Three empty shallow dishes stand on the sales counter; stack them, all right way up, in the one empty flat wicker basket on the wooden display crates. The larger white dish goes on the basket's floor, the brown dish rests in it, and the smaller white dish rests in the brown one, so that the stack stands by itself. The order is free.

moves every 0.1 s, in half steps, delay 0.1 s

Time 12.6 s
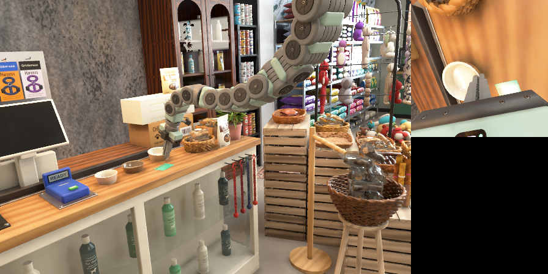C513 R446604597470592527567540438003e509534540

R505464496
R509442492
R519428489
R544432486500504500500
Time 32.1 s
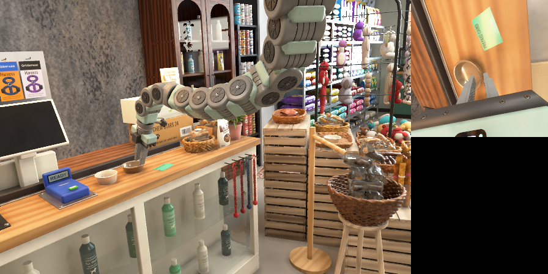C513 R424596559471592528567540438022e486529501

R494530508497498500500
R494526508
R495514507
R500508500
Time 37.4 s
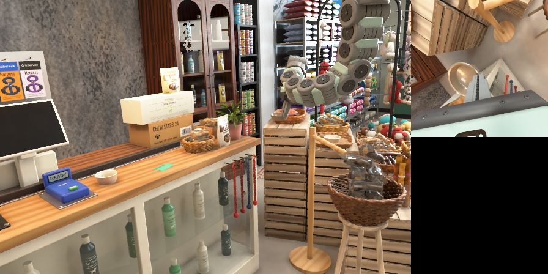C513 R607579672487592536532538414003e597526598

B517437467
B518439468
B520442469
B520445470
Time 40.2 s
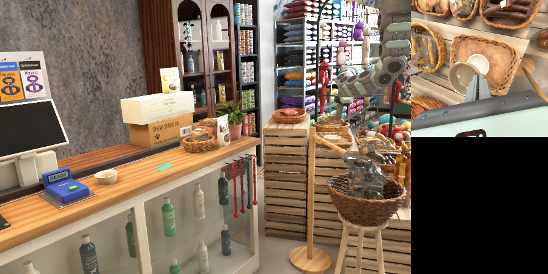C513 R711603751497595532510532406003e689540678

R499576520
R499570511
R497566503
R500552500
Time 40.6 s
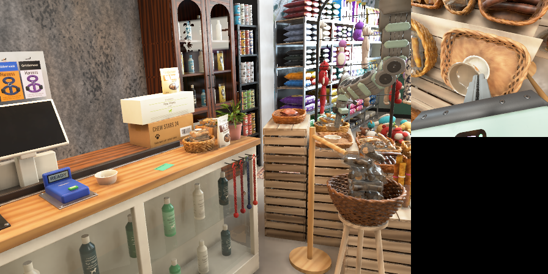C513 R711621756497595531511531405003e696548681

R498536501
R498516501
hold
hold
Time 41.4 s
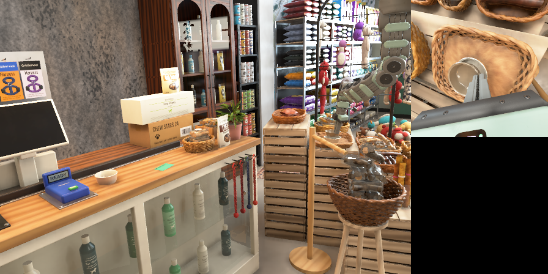C513 R711630755496595531511532406003e699553679

R500526500
R498524501
R500520500
R500510500500500500500
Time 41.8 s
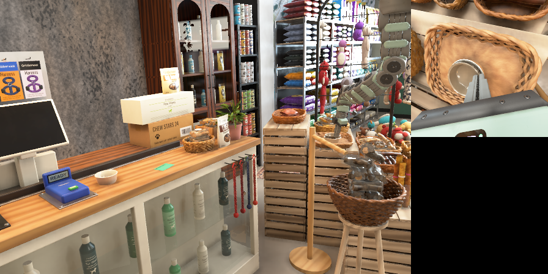C513 R711636755497595531511531406003e701555679

R500504500
hold
hold
R500500500500500500512
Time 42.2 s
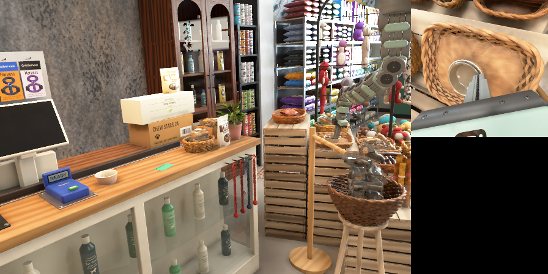C513 R711638755497595531511531406003e702556680

hold
hold
hold
hold
hold
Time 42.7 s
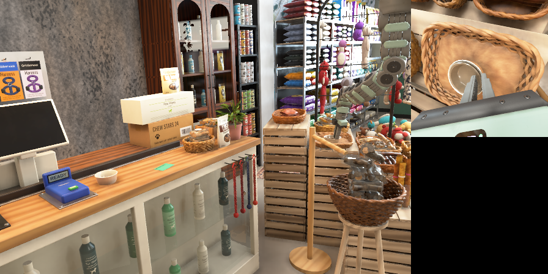C513 R711638755497595531511531406015e702556680

R499498498500500500507
R500484494
R502468490
R501448486e471472491
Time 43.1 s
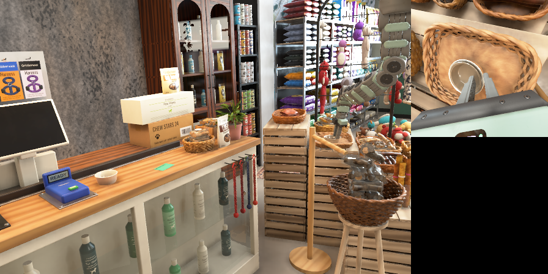C513 R711635754497595531511531406022e701556679

R500432482502500499500
R500418476503502500500
R502412475503502500500
R500408479506502500500
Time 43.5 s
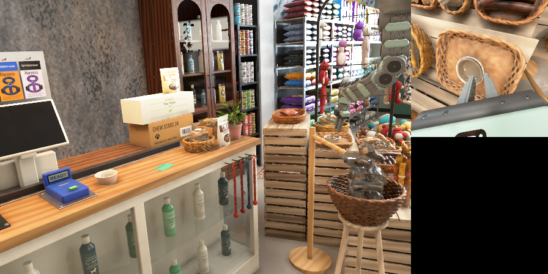C513 R711619750496594534511534406022e693549675

R499408480506504500500
R499410477504504499500e467456492
R500408482504504499500
R498416483506504500500
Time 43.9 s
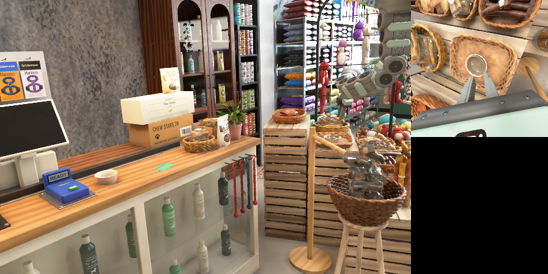C513 R712599745497592539508539408022e686541671

R501424486506502500500
R499444487503502500500e483466502
R501464492e484470503
R499484496
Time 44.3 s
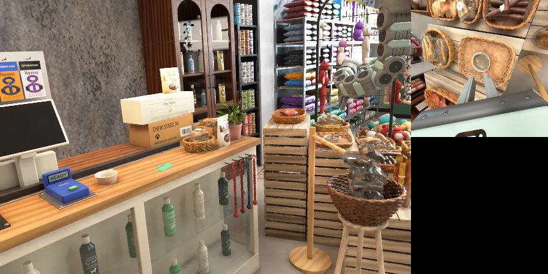C513 R712584742497590543506543410022e681534670

R502494499
hold
hold
hold
B500503501
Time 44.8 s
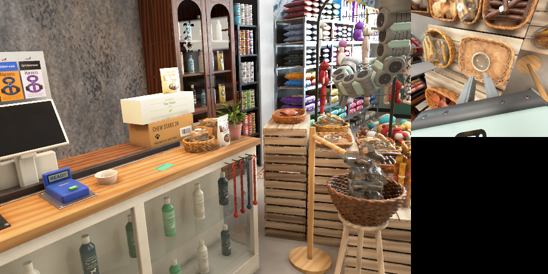C513 R712583742497591542506542410022e680532670

B500507503
B501511505
B501516507
B497518509
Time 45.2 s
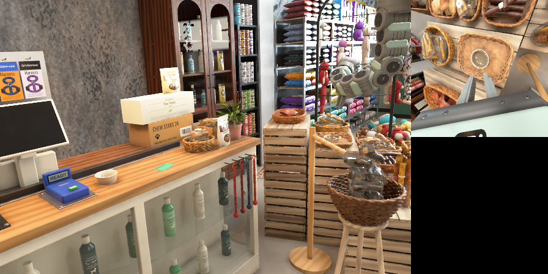C513 R707583741497591542507542410022e677532669

B491519511
B488521512
B486525514
B485528516
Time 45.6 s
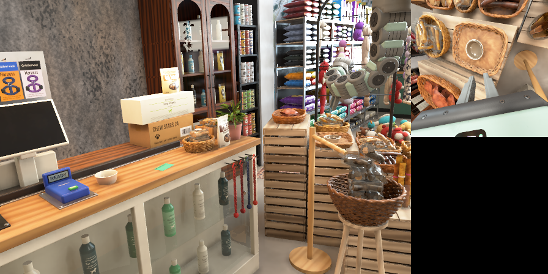C513 R693583734495591542510542410022e667532662

B483531518
B482535519
B482538521
B481541522
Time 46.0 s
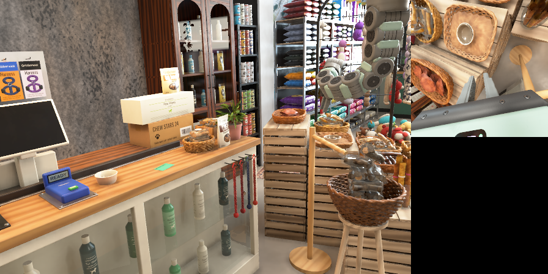C513 R673583720493591542515542411022e651532648

B480545523
B479548525
B479551526
B480554527
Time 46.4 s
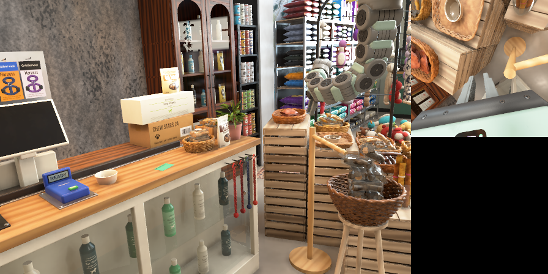C513 R646583701490591541522542412022e630532628

B480557528
B480559529
B481562529
B482564530
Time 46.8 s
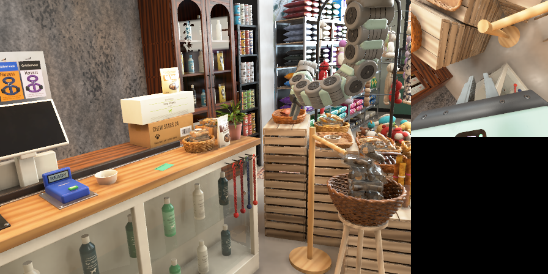C513 R614583677486591540530542414022e605532603

B483566530
B484567531
B486568531
B487569531
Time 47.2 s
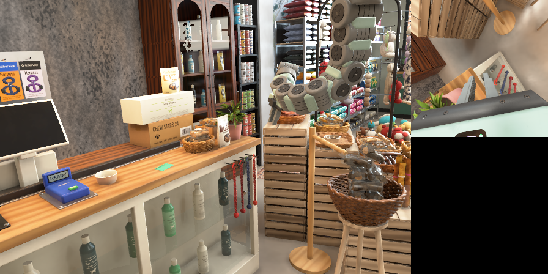C513 R578583648482591538538542418022e578532574

B489570531
B491570530
B493570530
B494569530
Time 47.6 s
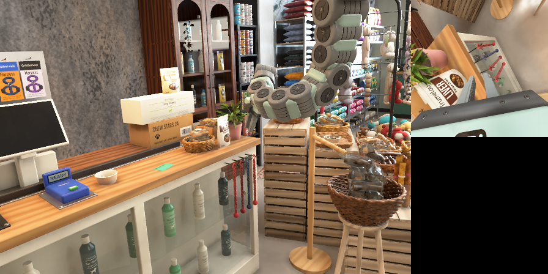C513 R543583618479591537546542422022e550532544

B496568529
B498567528
B499565528
B500562527
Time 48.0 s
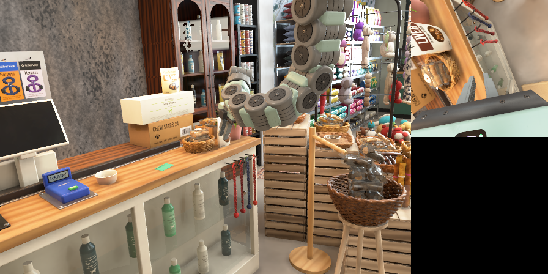C513 R510583588476591534553542426022e524532514

B502560526
B503558525
B503555523
B503551522
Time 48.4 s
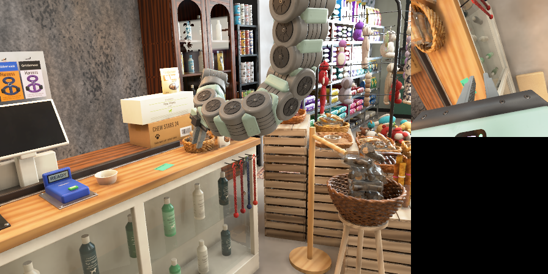C513 R482583560473591532559542431022e501532487

B503547520
B503544519
B502541517
B502537516
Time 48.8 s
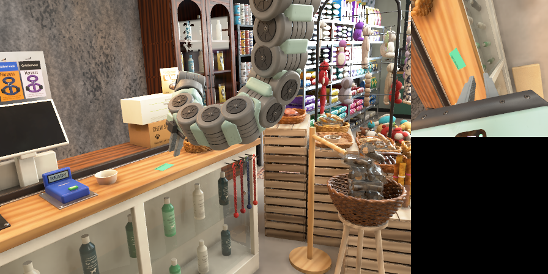C513 R461583537471591531563542435022e484532465

B502533514
B502528512
B502524510
B501519509
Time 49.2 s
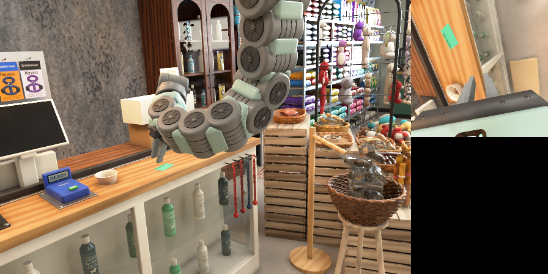C513 R448583521470591529565542437022e474532448

B501515507
B501511504
B501506502
hold
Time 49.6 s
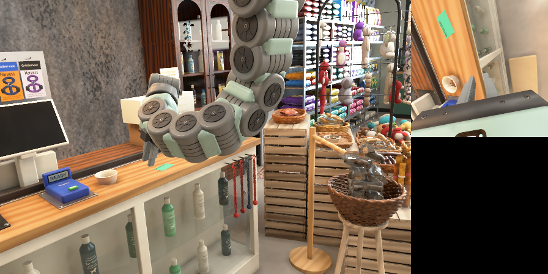C513 R442583514469591529566542438022e469532441

hold
hold
hold
R484502506
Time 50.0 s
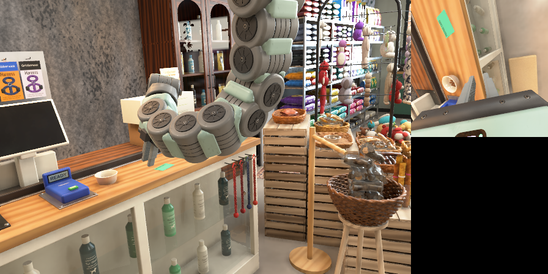C513 R442583514469591529567542438022e468532440

R466504513499500498500
R446504523
R428504530499500498500
R415504537499500498500
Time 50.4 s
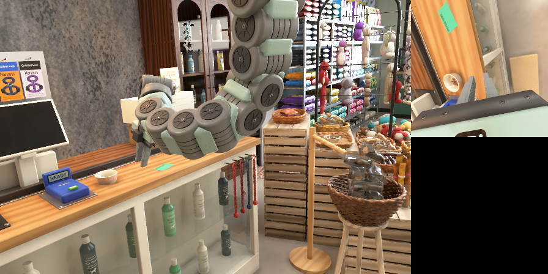C513 R433584517470591528567541438022e466531444

R409506539e483502565
R408508537497498500500
R411514538
R424522534
